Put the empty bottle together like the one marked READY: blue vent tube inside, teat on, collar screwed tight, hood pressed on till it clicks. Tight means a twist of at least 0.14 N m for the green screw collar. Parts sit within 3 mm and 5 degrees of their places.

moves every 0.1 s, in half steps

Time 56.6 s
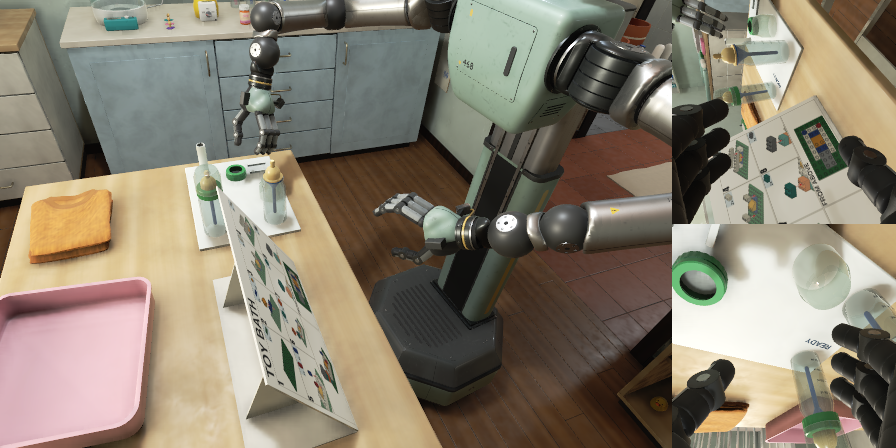C542 R453656494486591461588493452072t500453645i523543647m500543647r477543647e505595584 L535645405428547552529587461082t500551645i523451647m500451647r477451647e658576352

R480512526531406532500e476460476 L429532560461538533500
R480512524530404530500e476462470 L429532560461536533500
R480514522528402526500e477464468 L428530558461536533500
R480514522526404524500e477466466 L430532558461536533500
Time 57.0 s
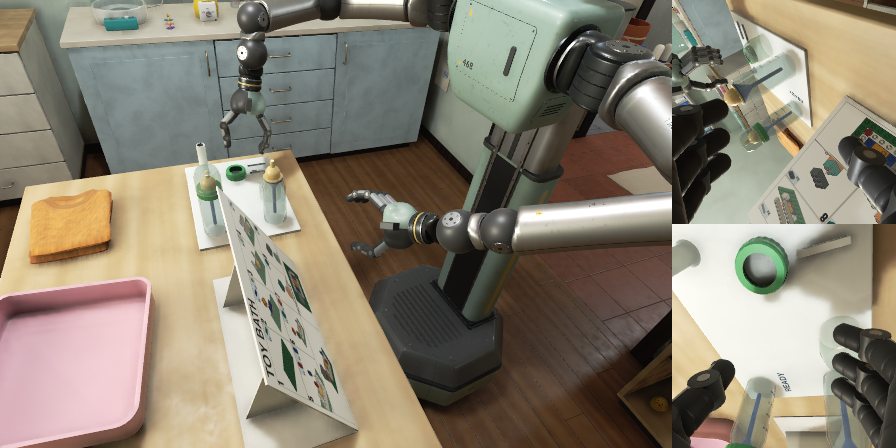C542 R448660499490596472596517523073t500453645i523544647m500544647r477544647e500586578 L519652418432546558493574433082t500551645i523451647m500451647r477451647e631578348

R480514522526400522500e477464462 L429532560461538537500
R479516518525402516500e478464454 L430532558463536537500
R479516516523402514500e474452448 L430530556465536537500
R479514516523398512500e475452444 L428532556465536537500
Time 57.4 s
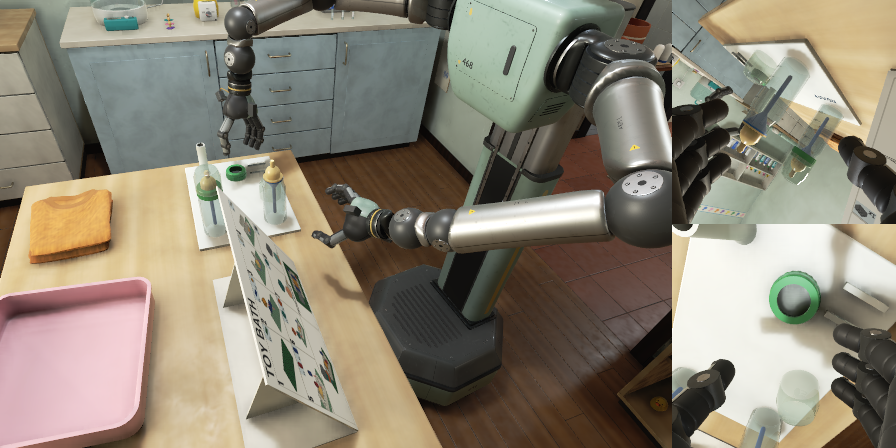C542 R444664503495599484551516584073t500453645i523544647m500544647r477544647e496577570 L503660431437545564455546423082t500551645i523451647m500451647r477451647e606582352

R477514518523396510500e483468439 L428534558463536539500
R481516516520398504500 L430530558465534539500
R481516516518402501500e483482433 L434530553469534537500
R485510511514418501500e489478441 L445522542474528530500
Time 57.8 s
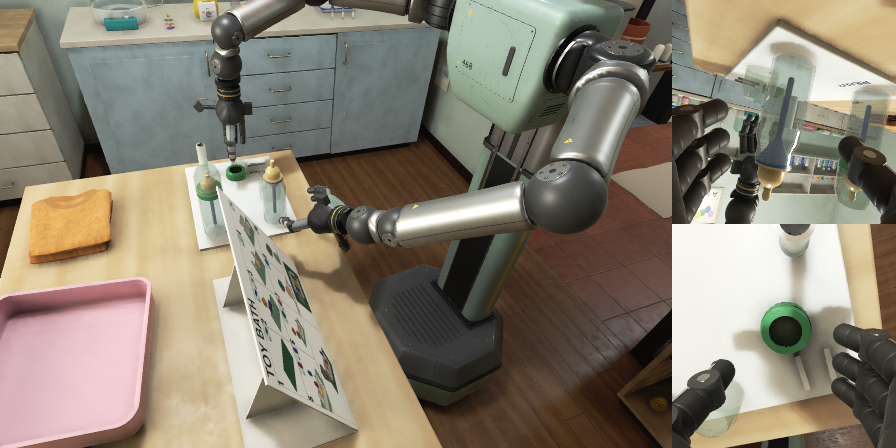C542 R438668506499600496480504598073t500453645i523544647m500544647r477544647e492571558 L487666443442544569427511432082t500551645i523451647m500451647r477451647e585586362

R489508509510438499500e492484448 L465518533482520524500
R496504506506466500500e495498468 L483508517489510513500
hold
hold
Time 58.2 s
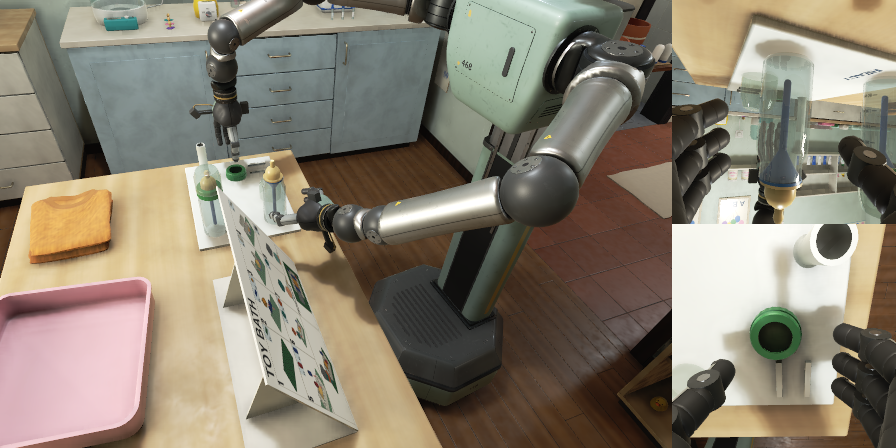C542 R437669508500600500459500591073t500453645i523544647m500544647r477544647e492569553 L483668446444544570422500437082t500551645i523451647m500451647r477451647e578588367

hold
hold
hold
R506498498
L504498498
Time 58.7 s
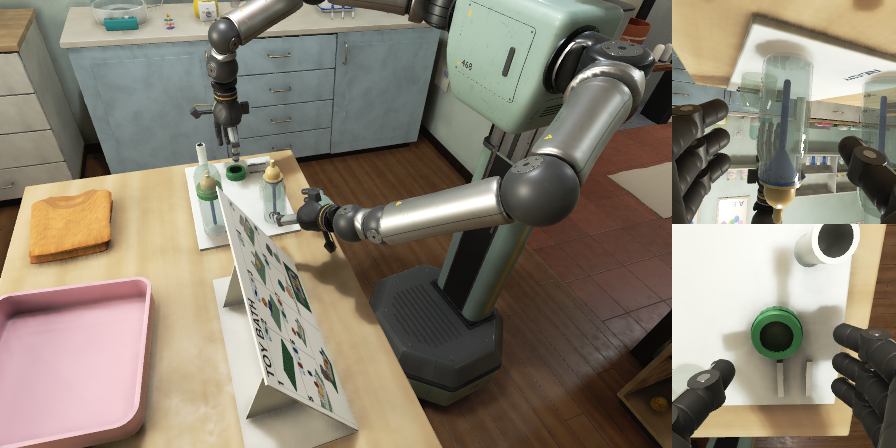C542 R437669507500600500459500591073t500453645i523544647m500544647r477544647e492569553 L483668446443544570423500437082t500551645i523451647m500451647r477451647e578588367

hold
R504498500
hold
hold
R506520498 L487508517
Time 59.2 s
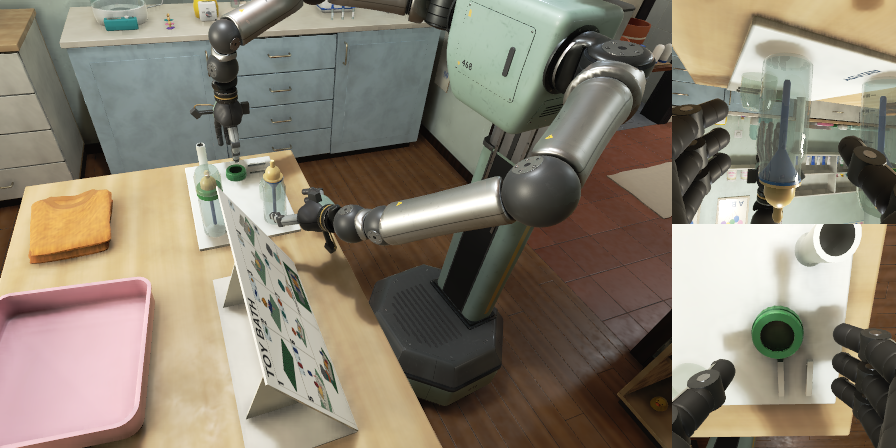C542 R438669507500600499459500591073t500453645i523544647m500544647r477544647e492569553 L483668446443544569423500437082t500551645i523451647m500451647r477451647e578588366

R508542495502500500500 L473518534500500502500
R508554495 L467522541
R506554496t500501500i500498500m500498500r500498500 L471520536t500497500i500501500m500501500r500501500
R506546498t500505500i500495500m500495500r500495500 L476518532t500493500i500505500m500505500r500505500
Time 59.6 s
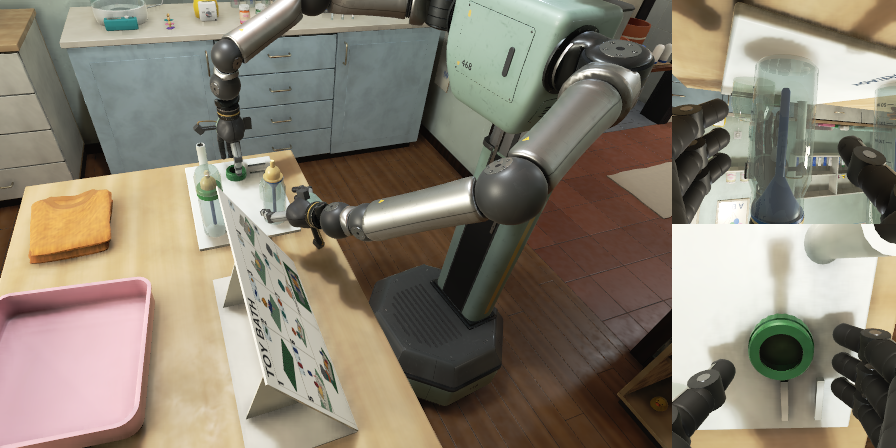C542 R439681506500600500459500591072t500454645i523543647m500543647r477543647e491575550 L476673454443544570422500437080t500550645i523452647m500452647r477452647e572593373

R504534498t500508500i500491500m500491500r500492500 L482516528t500490500i500508500m500508500r500508500
R504528498t500511500i500489500m500490500r500490500 L482514526t500489500i500510500m500510500r500510500
R504524500t500511500i500489500m500489500r500488500 L484512521i500511500m500511500r500511500
R502512500t500511500i500495500m500495500r500495500 L491506513t500493500i500512500m500512500r500512500
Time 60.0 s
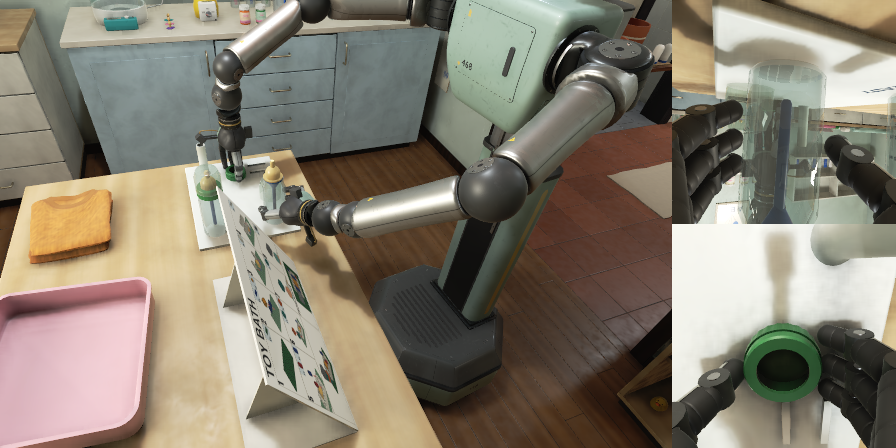C542 R439687506500600500460500591055t500462645i523532647m500535647r477532647e491579548 L472676460443544570422500437059t500539645i523463647m500463647r477463647e568597379

Rt500499500i500495500m500500499r500495500 Lt500492500i500510500m500510500r500510500
Rt500506498i500497499m500495499r500497499 Lt500501500i500505500m500498500r500501500
R504504502t500520495i500491498m500487498r500491498 Lt500493499i500502499m500503499r500503499
R504496500t500533489i500485496m500480496r500485496 Lt500478495i500509498m500510498r500510498
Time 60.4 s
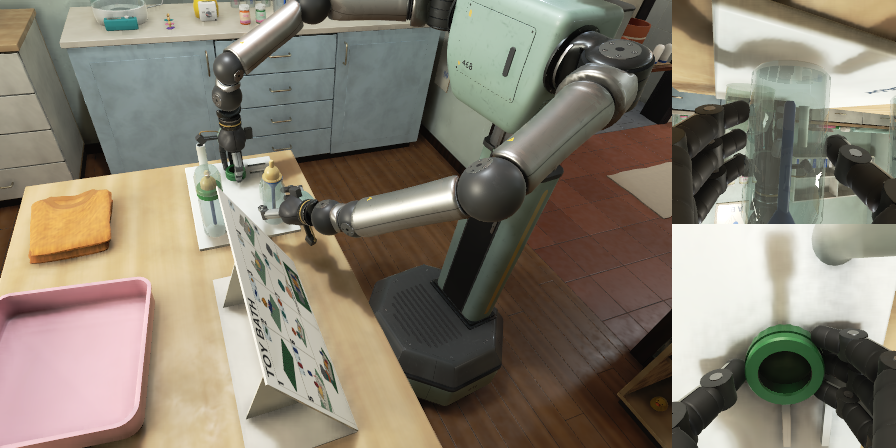C542 R439688506500600500459500591054t500464645i523528646m500536646r477529646e491579547 L472677460443544570422500437057t500539645i523468647m500465647r477466647e567598379

R506474500500498500500t500530490 Lt500466489i500516496m500518496r500517496
R508446495t500528492i500487497 Lt500464487i500518495m500520495r500519495
R521424480500492500500t500526493i500488497m500480497r500487497 Lt500464487i500520495m500521495r500521495
R537416463500484500500t500524493i500489497m500481497r500488497 Lt500465488
